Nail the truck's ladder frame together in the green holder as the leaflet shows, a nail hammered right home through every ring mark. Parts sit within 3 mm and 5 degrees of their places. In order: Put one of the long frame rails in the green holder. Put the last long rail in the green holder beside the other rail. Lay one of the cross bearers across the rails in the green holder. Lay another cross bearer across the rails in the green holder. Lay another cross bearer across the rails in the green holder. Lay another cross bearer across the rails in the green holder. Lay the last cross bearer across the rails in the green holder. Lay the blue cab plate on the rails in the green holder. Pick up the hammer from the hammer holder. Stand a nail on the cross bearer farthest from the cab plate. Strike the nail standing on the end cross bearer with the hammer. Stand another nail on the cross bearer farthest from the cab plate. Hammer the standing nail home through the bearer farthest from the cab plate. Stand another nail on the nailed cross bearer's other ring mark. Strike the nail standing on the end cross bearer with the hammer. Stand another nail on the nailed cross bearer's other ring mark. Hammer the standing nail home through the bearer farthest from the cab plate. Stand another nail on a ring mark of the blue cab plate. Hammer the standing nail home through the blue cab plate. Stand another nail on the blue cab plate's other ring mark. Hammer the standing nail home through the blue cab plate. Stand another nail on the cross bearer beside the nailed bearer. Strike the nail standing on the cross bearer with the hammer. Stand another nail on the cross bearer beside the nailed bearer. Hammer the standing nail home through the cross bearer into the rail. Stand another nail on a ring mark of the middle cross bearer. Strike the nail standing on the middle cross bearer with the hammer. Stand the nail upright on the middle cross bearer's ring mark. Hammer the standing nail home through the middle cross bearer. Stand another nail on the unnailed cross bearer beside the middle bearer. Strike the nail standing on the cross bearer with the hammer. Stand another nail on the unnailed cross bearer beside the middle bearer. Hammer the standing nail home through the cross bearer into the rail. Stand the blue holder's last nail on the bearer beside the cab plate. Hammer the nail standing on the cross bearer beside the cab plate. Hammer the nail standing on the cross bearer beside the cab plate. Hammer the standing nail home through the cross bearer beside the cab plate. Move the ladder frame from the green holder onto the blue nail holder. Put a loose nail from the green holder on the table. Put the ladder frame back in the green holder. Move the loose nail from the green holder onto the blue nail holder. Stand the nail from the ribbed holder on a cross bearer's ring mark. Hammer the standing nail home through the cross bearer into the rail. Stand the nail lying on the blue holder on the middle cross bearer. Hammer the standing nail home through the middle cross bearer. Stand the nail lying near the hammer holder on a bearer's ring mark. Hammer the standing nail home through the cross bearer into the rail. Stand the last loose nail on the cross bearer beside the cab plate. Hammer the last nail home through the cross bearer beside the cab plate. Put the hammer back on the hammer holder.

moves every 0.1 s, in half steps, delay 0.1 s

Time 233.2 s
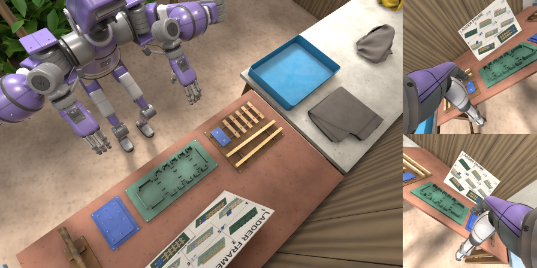C565 R427678329500600500566500425096t515488623i521606624m504606625r487607622e345661326 L495681379500600500434500575096t515512623i521394624m504394625r487393622e522652457

hold
R500496500 L500496500
R500484500e511500495 L500484500e503508488
R498468502e515494494 L500468502e504508480
R500458500e515482494 L500458500e502496482
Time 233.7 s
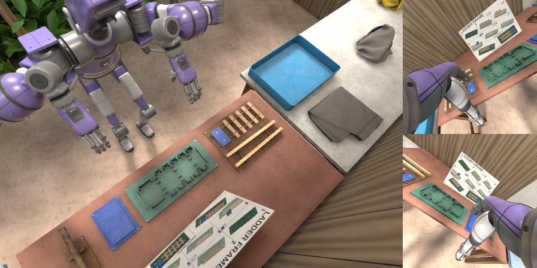C565 R427674329500600500566500425096t515488623i521606624m504606625r487607622e347661326 L495677379500600500434500575096t515512623i521394624m504394625r487393622e522653455

R500448500498500500500e517472496 L498448500e498484482
R500450500e517474496 L500450500500500498500e498482484
R500452502e514472498 L500454500e497478488
R500454500e510466499 L500454500e497474492
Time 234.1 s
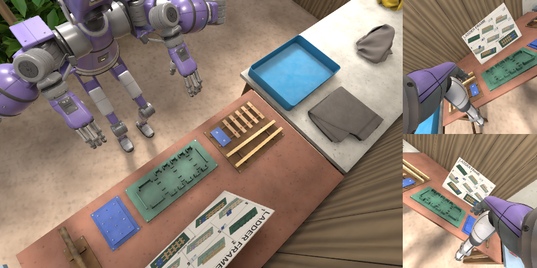C565 R427663329500600499566499425096t515488623i521606624m504606625r487607622e350654325 L495666379501600500434501575096t515512623i521394624m504394625r487393622e522649451

R500456500500500500500e506466501 L500456500e497474494
R500464500e504470500 L500464500500500500500e497478494
R500470500e504476502 L500470500e498480498
R500470500e504476500 L500470500e494480497
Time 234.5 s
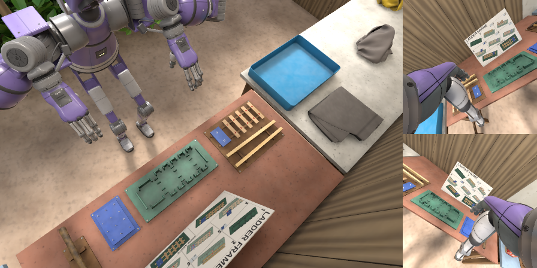C565 R427655329500600499566499425096t515488623i521606624m504606625r487607622e351648325 L495658379501600499434501575096t515512623i521394624m504394625r487393622e521644450

R500462500e504470502 L500462500e495478493
R500460500e504464504 L500460500e493478491
R502470498e499468506 L500470498e492484495
R502486498e500482504 L500486498e495496493
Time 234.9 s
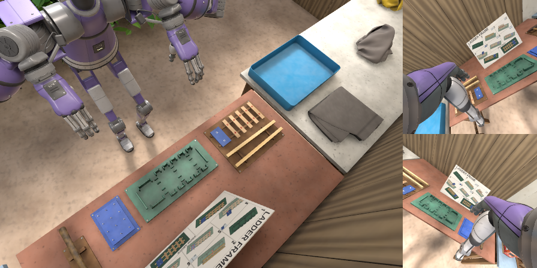C565 R427647329500600499566499425096t515488623i521606624m504606625r487607622e352641326 L495650379501600500434501575096t515512623i521394624m504394625r487393622e520639449

R502498498502500500500e502496502 L500498498e497508494
L500504500502500502500e499512494
R500498500500500500500
L500500500500500500500
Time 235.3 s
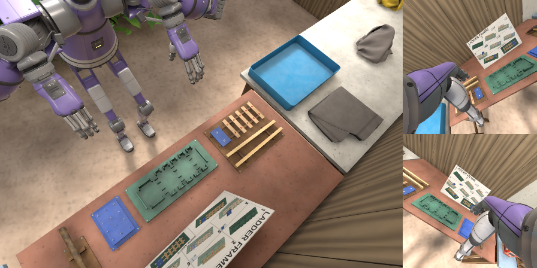C565 R427647329500600500566500425096t515488623i521606624m504606625r487607622e352641326 L495650379500600500434500575096t515512623i521394624m504394625r487393622e519641448

hold
B502501498
B511505488
B524511472
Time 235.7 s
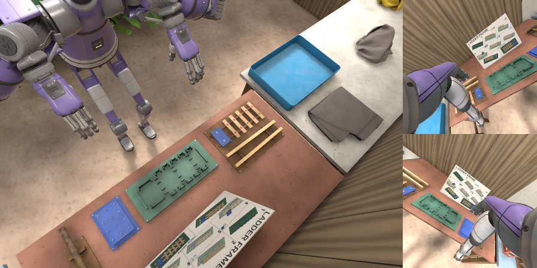C565 R426646328500600500565500424096t515488623i521606624m504606625r487607622e352641326 L495650377500600499435501576096t515512623i521394624m504394625r487393622e521641445

B538517457
L511504495 B548520448
B552521444
B551521443
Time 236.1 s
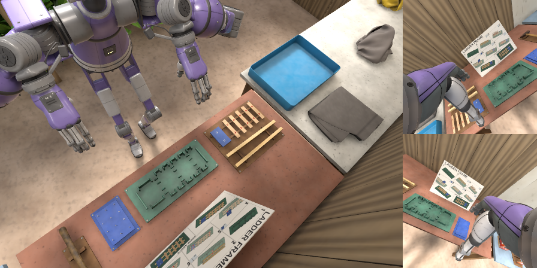C565 R428647315500600500554500416096t515488623i521606624m504606625r487607622e354641324 L504650353500600500447500585096t515512623i521394624m504394625r487393622e538641418

B546520448
B537516458
B524511473
B510504489
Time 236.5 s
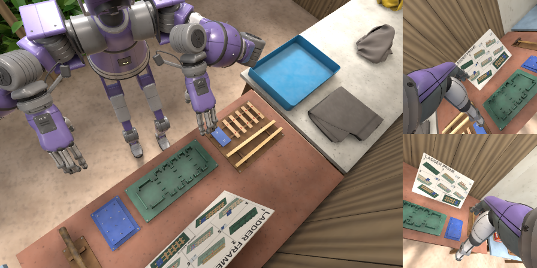C565 R428647303500600500542501409096t515488623i521606624m504606625r487607622e354641323 L507650332500600500458500591096t515512623i521394624m504394625r487393622e549641392

hold
hold
hold
hold
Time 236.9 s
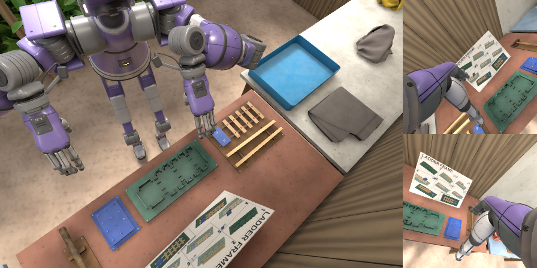C565 R426647304500600500542500409096t515488623i521606624m504606625r487607622e354641323 L506650332500600500458500591096t515512623i521394624m504394625r487393622e549641391

hold
hold
hold
Lm500501500
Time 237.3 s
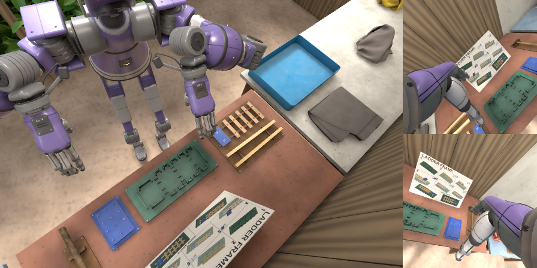C565 R427647304500600500542500409096t515488623i521606624m504606625r487607622e354641323 L506650332500600500458500591096t515512623i521394624m504394625r487393622e549641391

Li498500500m500515500r500508501
Li496500500m500547485r500538496
Li495500500m501555465r502563471
Lm502542453r502554450
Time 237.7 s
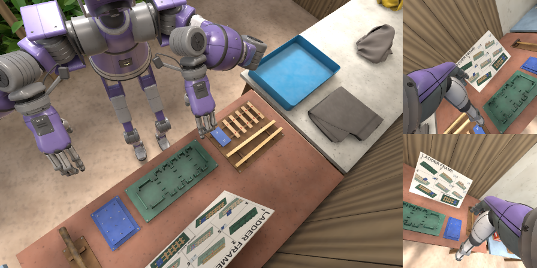C565 R427647304500600500542500409096t515488623i521606624m504606625r487607622e354641323 L506650332500600500458500591081t515512623i517394624m504439611r487433616e549641391

Li498500500m502518464r503528454
Lr501505473
hold
Lr500499495
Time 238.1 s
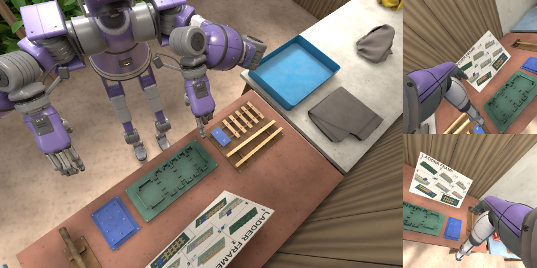C565 R427647304500600500542500409096t515488623i521606624m504606625r487607622e354641323 L506650332500600500458500591072t515512623i516395624m506457575r490460568e549641391

L512508501t500495501i500505501e508498515
L532524505500496500500t500489501i500511501e523496543
L553542510500494500500t500488501i500511501e535494570
L569554514500494500500t500487500i500512500e535512580
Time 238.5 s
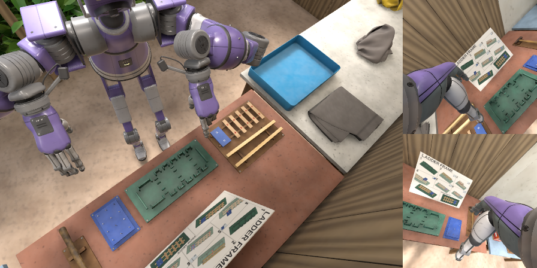C565 R427647304500600500542500409096t515488623i521606624m504606625r487607622e354641323 L513655333500600500456500590057t515502624i516405625m506457575r490460566e553640400

L577560516500492500500t500488500i500513500e530528580
L579562515500492500500t500487500i500513500
L583564515500492500500t500486500i500513500
L581564515500492500500t500488500i500512500
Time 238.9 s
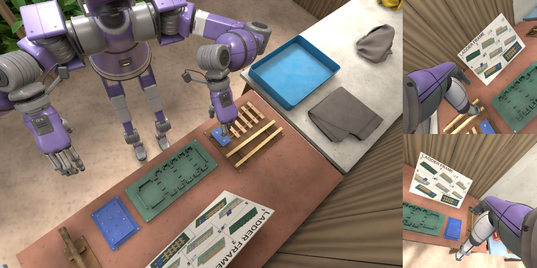C565 R427647304500600500542500409096t515488623i521606624m504606625r487607622e354641323 L530669337500600500451500587034t515487624i516420625m506457575r490460566e558646417

L581562517500490500500t500490500i500512500
L581564517500490500500t500492500i500504500
L581564515498492500500t500493500i500504500
L581564515498492500500t500497500i499503500
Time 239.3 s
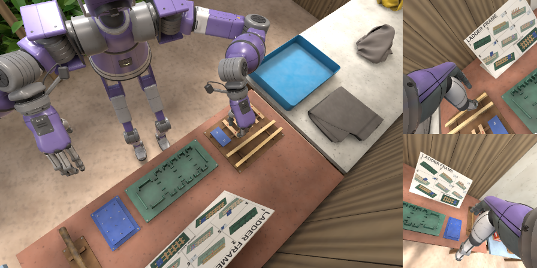C565 R427647304500600500542500409096t515488623i521606624m504606625r487607622e354641323 L547682340500600500445500584018t515476624i516430625m506457575r490460566e559650430

L581564515500492500500t500501500i500501500
L579562515500492500500t501492498i501509498m500500498r500500499
L581564515500490500500t500498500i500502500m500499500r500501500
L581562515498490498500t500493499i500507499m500500499r500500499
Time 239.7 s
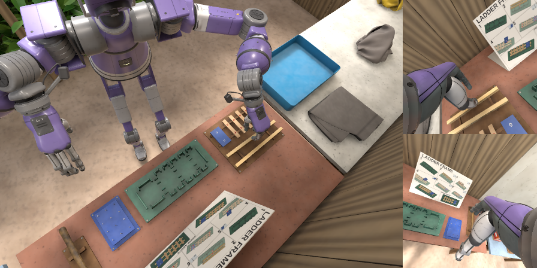C565 R427647304500600500542500409096t515488623i521606624m504606625r487607622e354641323 L565696343499600501440499580010t516471624i516436624m506457573r490460566e559652438

L579566515498492498500t501486496i502513496m500500497r500500497
L573570514500492500500t499502501i499498501m500500501r500500501
L561578513500494500500
L540582506500496498500m500500502r500500502
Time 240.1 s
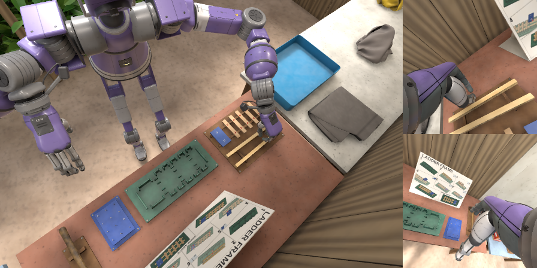C565 R427647304500600500542500409096t515488623i521606624m504606625r487607622e354641323 L580712347499600501436499577007t515469624i516437625m506456574r490460566e558655440

L520576502
L506562501
L500536500498500500500
hold
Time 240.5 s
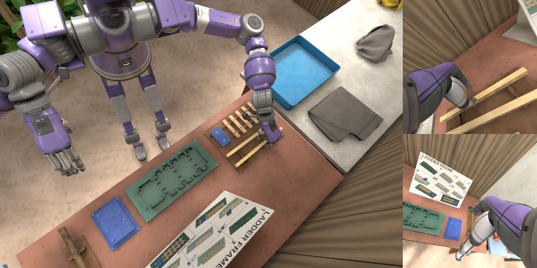C565 R427647304500600500542500409096t515488623i521606624m504606625r487607622e354641323 L583725347500600501435499576013t515473625i515434626m506456574r490460566e558659439

L500502500
hold
hold
L500516500
L502534500500498500500
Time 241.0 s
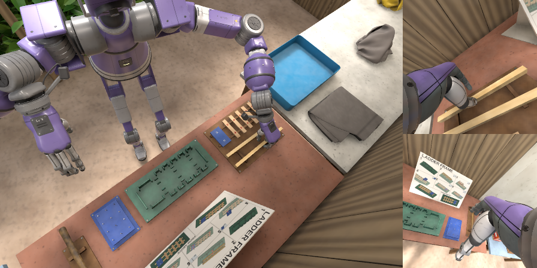C565 R427647304500600500542500409096t515488623i521606624m504606625r487607622e354641323 L583726347500600500435500576013t515473625i515434626m506456574r490460566e558659439

L502540500e499510490
L500534498
L500518498
hold
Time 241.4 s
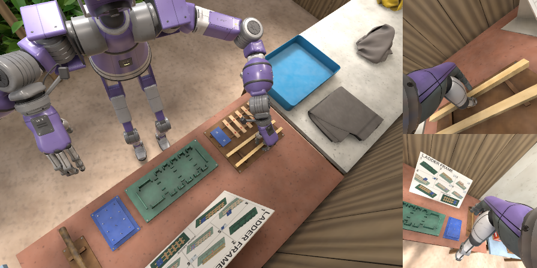C565 R427647304500600500542500409096t515488623i521606624m504606625r487607622e354641323 L583733347500600500435500576013t515473625i515434626m506456574r490460566e557661437

L500502500
Lt500495500i500505500
Lt501492500i501507500
Li501507500
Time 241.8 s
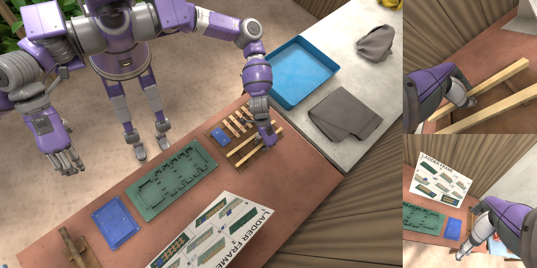C565 R427647304500600500542500409096t515488623i521606624m504606625r487607622e354641323 L583733347500600500435500576007t515469625i515438626m506457574r490460566e557662437

Lt500493500i501507500
Lt500497499i500503499
Lt500492497i501508497m500500499r500500499
Lt501487495i502513495m500500497r500500497
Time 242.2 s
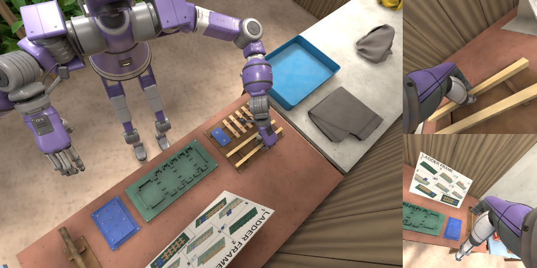C565 R427647304500600500542500409096t515488623i521606624m504606625r487607622e354641323 L583733347500600500435500576003t515466625i516441626m506456574r490460566e557662437

Lt502484494i503515494
Lt502485495m500500497r500500497
Li503515494m500500497r500500497
Lm500500497
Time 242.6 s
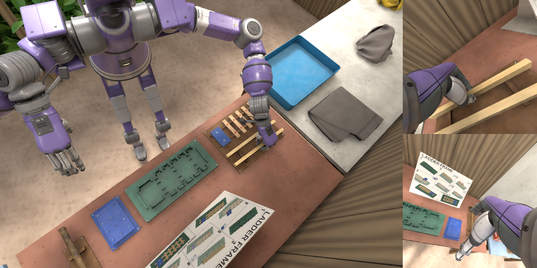C565 R427647304500600500542500409096t515488623i521606624m504606625r487607622e354641323 L583733347500600500435500576001t515465624i517442625m507456570r490460562e557662437

Lm500500497r500500497
hold
L500494500i501515495m500500497r500499497
L500472500
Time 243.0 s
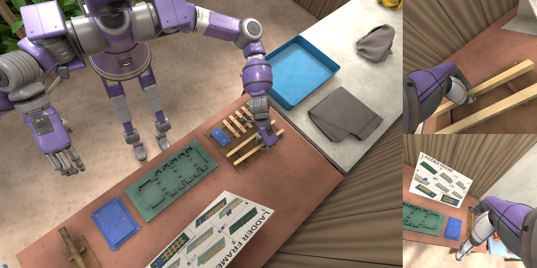C565 R427647304500600500542500409096t515488623i521606624m504606625r487607622e354641323 L583733347500600500435500576001t515465624i517442625m507456567r490460559e557661437

L496450500m500500497r500499498
L474440497
L448446494
L423468488m500499498r500499499
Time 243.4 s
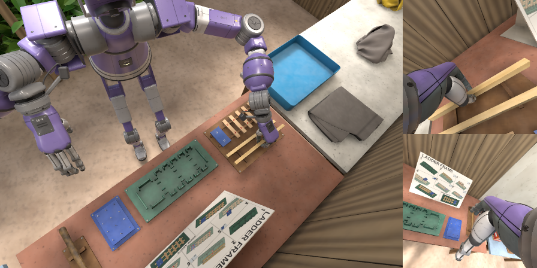C565 R427647304500600500542500409096t515488623i521606624m504606625r487607622e354641323 L577722346500600500435500576001t515465624i516442626m507456564r490459557e558658439

L406488478
L399500467e498520462
L400502459e496524447
L399500453e491532435
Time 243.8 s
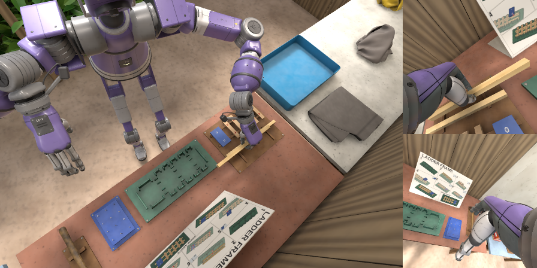C565 R427647304500600500542500409096t515488623i521606624m504606625r487607622e354641323 L557720339500600500435500576002t515465624i516442626m507455563r490458556e557662432

L403502449e486536426
L403500447e481536419
L405498447e475532419
L403500447e469532416
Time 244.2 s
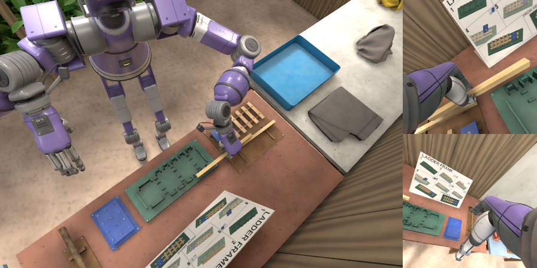C565 R427647304500600500542500409096t515488623i521606624m504606625r487607622e354641323 L536720328500600500435500576002t515465624i516442626m507455563r490458556e554669415

L405500447e463528415
L403502447e455526413
L407500448
L405500449
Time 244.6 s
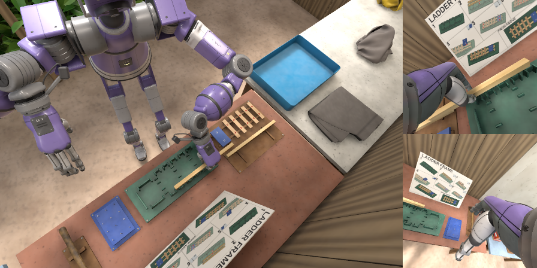C565 R427647304500600500542500409096t515488623i521606624m504606625r487607622e354641323 L515721316500600500435500576002t515465624i516442626m507455563r490458556e544675397

L407500450
L411506452e437510429
L420514457
L449526472
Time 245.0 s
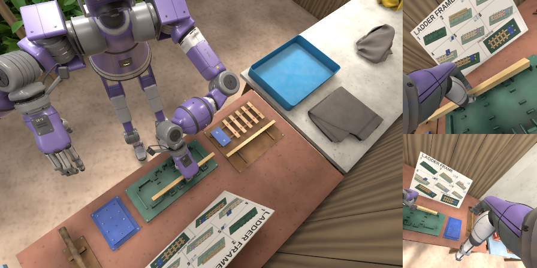C565 R427647304500600500542500409096t515488623i521606624m504606625r487607622e354641323 L496722306500600500435500576002t515465624i516442626m507455563r490458556e531678381

L475534487500502500500
L494524497
hold
hold
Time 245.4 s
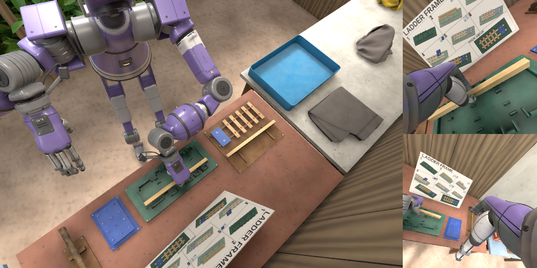C565 R427647304500600500542500409096t515488623i521606624m504606625r487607622e354641323 L493727304500600500435500576002t515465624i516442626m507455563r490458556e528680380

L500500500
L500502500
L498510502500496500500
L495518506500494500500
L496522504
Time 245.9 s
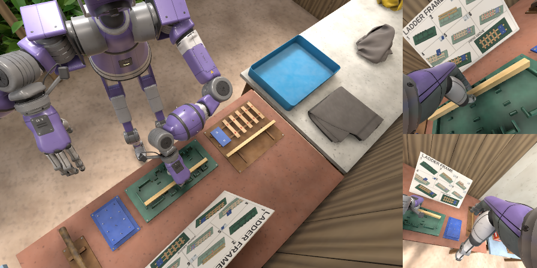C565 R427647304500600500542500409096t515488623i521606624m504606625r487607622e354641323 L493728305500600500434500575002t515465624i516442626m507455563r490458556e527682380

L498520502
L500520500
L500518500
hold
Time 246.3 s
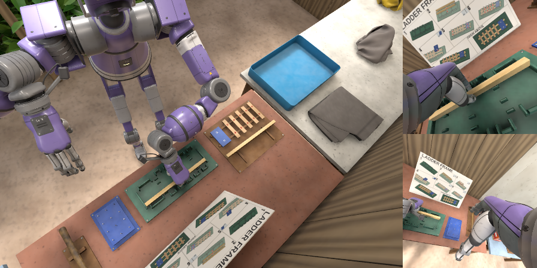C565 R427647304500600500542500409096t515488623i521606624m504606625r487607622e354641323 L492732305500600500433500574002t515465624i516442626m507455563r490458556e526683381

L500508500
L500502500
hold
Lt502489497i502511496r500499500
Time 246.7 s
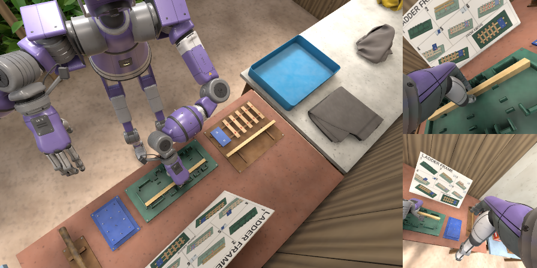C565 R427647304500600500542500409096t515488623i521606624m504606625r487607622e354641323 L492733305500600500433500574002t515465624i516442626m507455563r490458556e526684381

Lt501496499i501504499
Lt500501500i500499500r500501500
Lt500501500i500499500r500501500
Lt500502500i500498500
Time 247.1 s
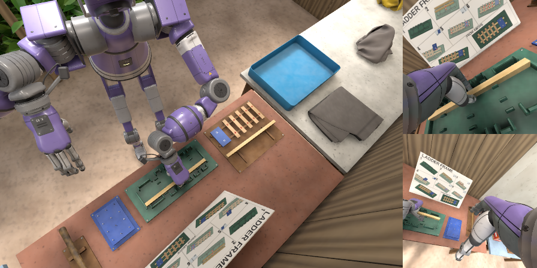C565 R427647304500600500542500409096t515488623i521606624m504606625r487607622e354641323 L492733305500600500433500574004t515467625i516441626m507455563r490458556e526684381

Lt500502500i499498500
Lt500504500i499495500m500500502r500500502
Lt500503500i499495500r500501505
Lm500501507r500502506
L500500498i499496500m500501504r500501506
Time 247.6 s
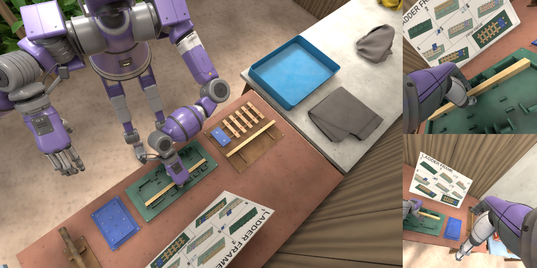C565 R427647304500600500542500409096t515488623i521606624m504606625r487607622e354641323 L492734305500600500433500574009t515471625i515438625m507455564r490459559e526684381

L500496498i499496500m499501507r500501505
L502474498i499495500m499500505e509486495
L504450500t500502500i499493500m500500505r500500502e515476494
L517438510i500497500e526472503
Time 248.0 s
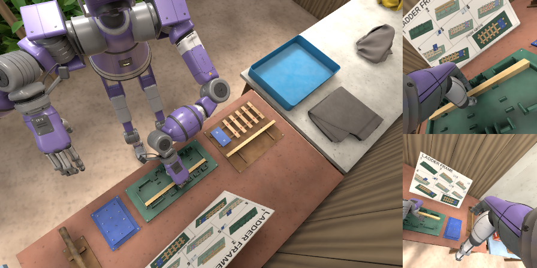C565 R427647304500600500542500409096t515488623i521606624m504606625r487607622e354641323 L492730305500600500433500574011t515471625i515434625m506457572r490460565e527681380

L538440522i500499500e540472520
L564462537500502500500i500501500e556480544
L581486551e565486567
L586500556e564488577
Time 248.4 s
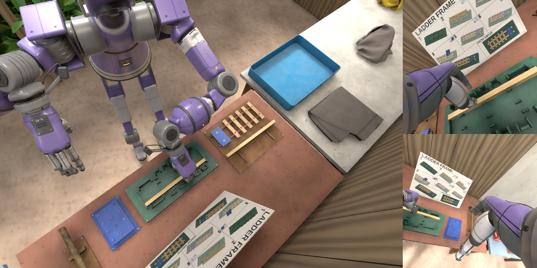C565 R427647304500600500542500409096t515488623i521606624m504606625r487607622e354641323 L502720311500600500434500575014t515473625i515432625m507456574r490460566e538677389

L590500556e561482583
L589502554500502500500e555480585
L589500554e549474588
L588500556502502500500
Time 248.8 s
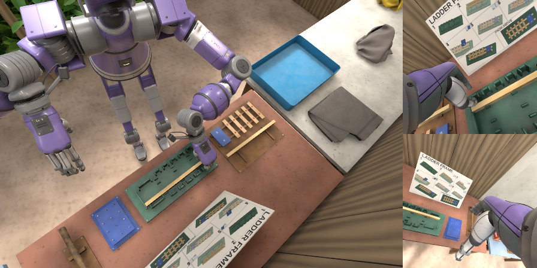C565 R427647304500600500542500409096t515488623i521606624m504606625r487607622e354641323 L522720323500600499435500576014t515473625i515433625m507456574r490460566e550672408

L590500556
L590500556500502500500
L589500554
L589500554500502500500
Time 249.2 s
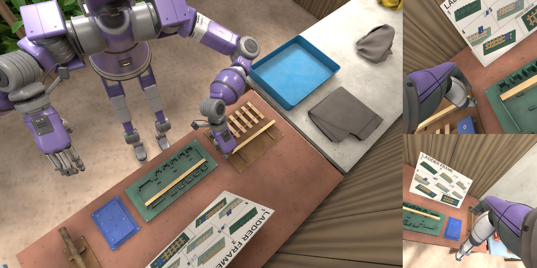C565 R427647304500600500542500409096t515488623i521606624m504606625r487607622e354641323 L541720336500600500436500577014t515473625i515433625m507456574r490460566e556665427

L587500554
L588498556
L589500554500502500500
L585504552
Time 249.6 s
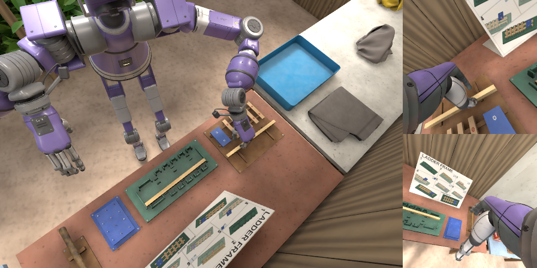C565 R427647304500600500542500409096t515488623i521606624m504606625r487607622e354641323 L560720348500600500437500577014t515473625i515433625m507456574r490460566e558657442

L575510546
L551522532
L526530517
L509522507
